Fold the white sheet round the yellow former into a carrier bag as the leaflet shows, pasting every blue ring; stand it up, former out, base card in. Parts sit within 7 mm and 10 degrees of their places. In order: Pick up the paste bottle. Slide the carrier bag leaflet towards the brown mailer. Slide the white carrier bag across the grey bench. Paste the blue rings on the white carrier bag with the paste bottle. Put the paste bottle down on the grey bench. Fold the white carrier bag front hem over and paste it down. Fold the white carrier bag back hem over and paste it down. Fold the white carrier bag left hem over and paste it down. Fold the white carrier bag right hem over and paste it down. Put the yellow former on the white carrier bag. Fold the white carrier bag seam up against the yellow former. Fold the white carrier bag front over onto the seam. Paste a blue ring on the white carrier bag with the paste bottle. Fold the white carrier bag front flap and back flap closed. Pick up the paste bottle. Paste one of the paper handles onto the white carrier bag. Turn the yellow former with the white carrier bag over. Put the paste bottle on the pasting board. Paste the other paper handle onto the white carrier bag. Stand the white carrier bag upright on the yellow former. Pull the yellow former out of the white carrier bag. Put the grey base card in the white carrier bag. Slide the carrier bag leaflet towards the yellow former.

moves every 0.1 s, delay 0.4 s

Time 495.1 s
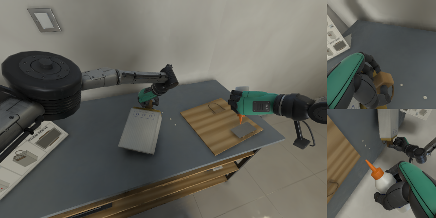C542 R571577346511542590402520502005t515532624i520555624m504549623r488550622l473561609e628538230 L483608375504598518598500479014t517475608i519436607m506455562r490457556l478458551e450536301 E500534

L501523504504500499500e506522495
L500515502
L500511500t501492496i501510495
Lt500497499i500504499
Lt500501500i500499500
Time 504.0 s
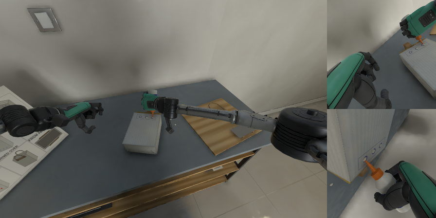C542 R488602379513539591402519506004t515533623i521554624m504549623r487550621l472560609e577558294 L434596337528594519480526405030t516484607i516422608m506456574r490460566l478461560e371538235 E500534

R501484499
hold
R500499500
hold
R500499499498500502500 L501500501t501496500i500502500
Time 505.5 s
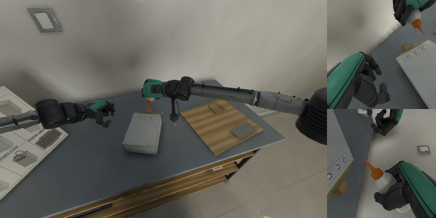C542 R485588374483567572403477498004t515533623i521554624m504549623r487549621l472560609e584544294 L445600345523596517486520403012t517473606i518436608m506456574r490460566l478461560e375538252 E500534

R500486499490501516500e510532493 L513504509499497502500i500499500r500500501
R502486498488500520500e511552488 L516506511498497502500m500500501e511498524
R504482501487501524500 L519507513498497502500
R505478502485503527500 L521506515498496503500
R508479503485504528500 L521508516498495503500
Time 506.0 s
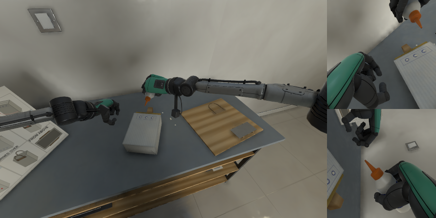C542 R484584373467572562410457502004t515532623i521554624m504549623r487549621l472560609e587544293 L450602349521597516489518402008t517470606i518437607m506457574r490460566l479461559e378538260 E500534

R510480505485506529500 L522507516498496502500
R512483508485508529500 L522508516497496502500
R514484510485509529500 L522508516497495503500
R517487511486510528500t502515496i499492497l501497499 L522508516498495503500e527500526
R519490512486511527500 L522508516498496503500
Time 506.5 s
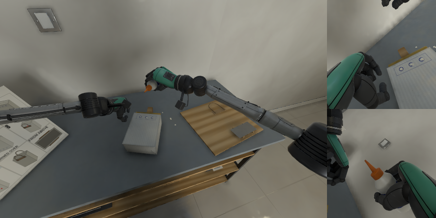C542 R486574373437562547441423523004t515532623i521554624m504549623r487549621l472560609e587568285 L461606357516598513495513401009t517470606i518437608m506457574r490460566l479461559e387539274 E500534

R521493513485513526500 L522507517498496503500
R523496514484514526500 L522507516498496503500
R525500514484515525500 L522507516498496502500
R526504514484516524500 L522507516498495502500
R527508513484517523500 L522508516498495503500
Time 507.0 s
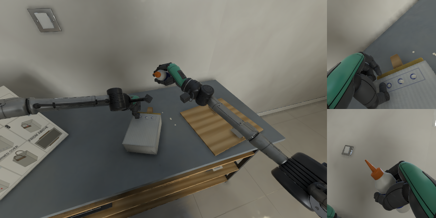C542 R495567379420538547491415552004t516532623i520554624m504549623r487549621l472560609e582584276 L472611365510599508503508400009t517470606i518437608m506457574r490460566l479461559e402540288 E500534

R528512513483517522500 L522508516498496503500
R528515512482517521500 L522508516498496503500e537504513
R528517510481518520500 L523508516498496502500
R528521508480518520500 L523509516498496502500
R528523507480518519500 L522509516498495503500
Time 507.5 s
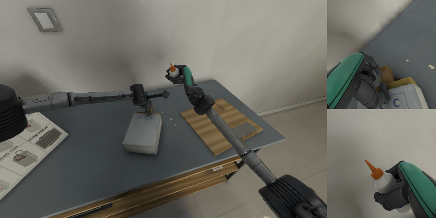C542 R510570387424519562542441569004t516532623i520554624m504549623r487549621l472560609e574594268 L484615374505600504510504401009t517470606i518437608m506457574r490460566l479461559e419543296 E500534

R519517505485513512500 L516506511t501500500
R507507502493506505500 L507502505500499501500
hold
Rt500515496i500493498 L499499499
R499499499
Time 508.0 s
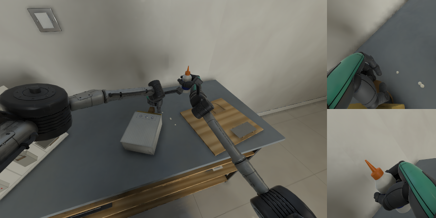C543 R525580392439519577575484564004t516532623i520554624m504549623r487549621l472560609e569598265 L495619381500600499518499402009t517470606i518437608m506457574r490460566l479461559e439547300 E500534

hold
hold
B501495502
B501487504
B502479506
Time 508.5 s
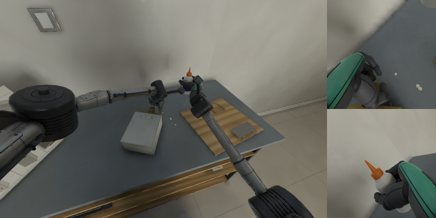C542 R525581392440519578576486563004t515532623i521554624m504549623r487549621l472560609e568598265 L495620382500600500518500402009t518470606i518437608m506457574r490460566l479461559e439547300 E500534

B503472508
B504464510
B504457512
B505451514
B506445516
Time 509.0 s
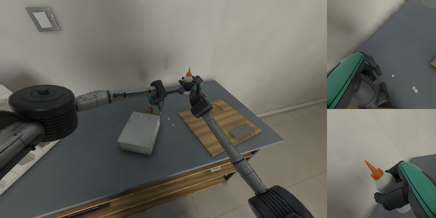C542 R525580392440519578576485563004t515532623i521554624m504549623r487549621l472560609e567598265 L495619382500600500518500402009t518470606i518437608m506457574r490460566l479461559e438547300 E500534

B507440518
B508436519
B508433519
B508431520
B508429521
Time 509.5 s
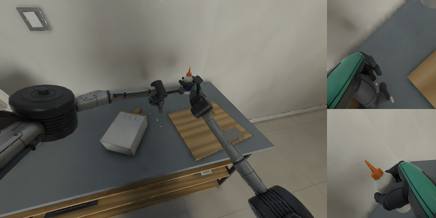C542 R525580392440519578576485563004t515532623i521554624m504549623r487549621l472560609e569598265 L495619382500600500518500402009t518470606i518437608m506457574r490460566l479461559e439547300 E500534

B508429521
B508429520
B508431520
B508433519
B507437518
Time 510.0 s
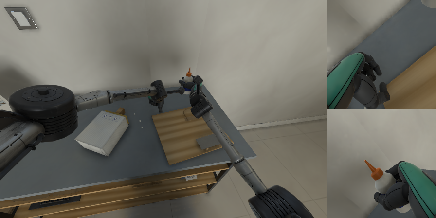C542 R525580392440519578576486563004t515532623i521554624m504549623r487549621l472560609e565598264 L495619382500600500518500402009t518470606i518437608m506457574r490460566l479461559e436547300 E500534

B506441517
B506446516
B506452514
B505459512
B503465510
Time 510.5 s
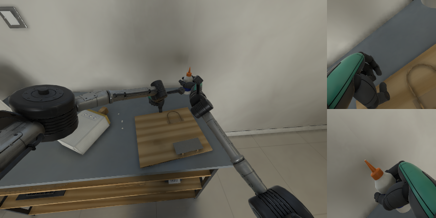C542 R525581392440519578576486563004t515532623i521554624m504549623r487549621l472560609e566598264 L495619382500600500518500402009t518470606i518437608m506457574r490460566l479461559e436547300 E500534

B502473508
B502481506
B502489503
hold
hold
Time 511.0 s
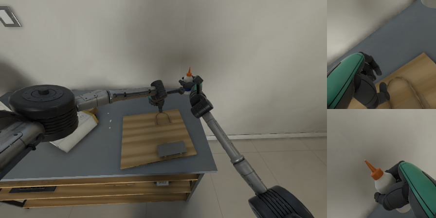C542 R525581392440519578576486563004t515532623i521554624m504549623r487549621l472560609e567598265 L495619382500600500518500402009t518470606i518437608m506457574r490460566l479461559e438547300 E500534

hold
hold
hold
hold
hold
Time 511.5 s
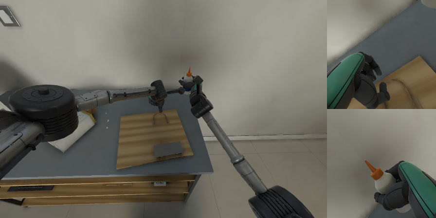C542 R525581392440519577576485563004t515532623i521554624m504549623r487549621l472560609e569598265 L495620382500600500518500402009t518470606i518437608m506457574r490460566l479461559e439547300 E500534

hold
Rt502515496i500492497l503497499
hold
hold
Rl501498499 L499500500
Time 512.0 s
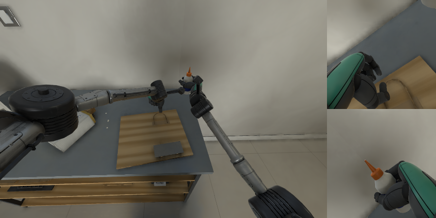C542 R525581392440519578576486563004t515533623i521554624m504549623r487549621l472560609e569598265 L495619382500600500518500402009t518470606i518437608m506457574r490460566l479461559e439547300 E500534

L497500501
L497500501500499500500
L499499500
hold
hold
L500517501500501500500
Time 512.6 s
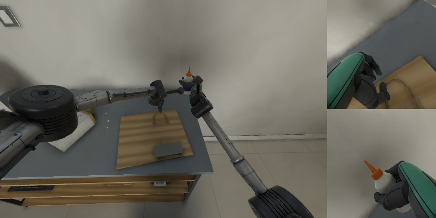C542 R525581392440519578576486563004t515533623i521553624m504549623r487549621l473560608e569598265 L494620382500600500518500402009t518470606i518437608m506457574r490460566l479461559e439547300 E500534

L500533502500502501500
L500532501500502501500
L500518501501501500500
L500509500
L500505499
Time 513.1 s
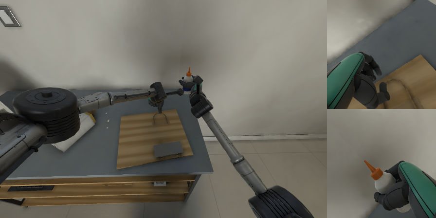C542 R525581392440519578576486563004t515533623i521554624m504549623r487549621l473560608e569598265 L494628383499600499517499401009t518470606i518437608m506457574r490460566l479461559e442551299 E500534

hold
hold
hold
hold
L500502499
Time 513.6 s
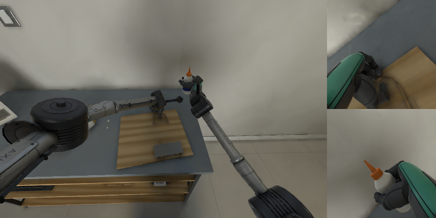C542 R525581392440519578576486563004t515533623i521554624m504549623r487549621l473560608e569598265 L494632383500600500516500401009t518470606i518437607m506457574r490460566l479461559e443555299 E500534

Rl501499500
L500503499
Li499500501
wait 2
Lt500495500i501504501
hold
Li501504500
Li500505500
L501503498t500499500
Lt500499500i500504500
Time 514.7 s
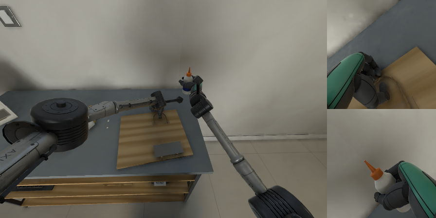C542 R525581392440519578576486563004t515533623i521554624m504549623r487549621l473561609e569598265 L494632383500600501516501401006t518468606i518438607m506457574r490460566l479461559e443555299 E500534

Lt500498500i501504500
Lt500498500i501504500
Lt500497500i500504500
Li500504500
Lt500498500i500504500
Lt500497500
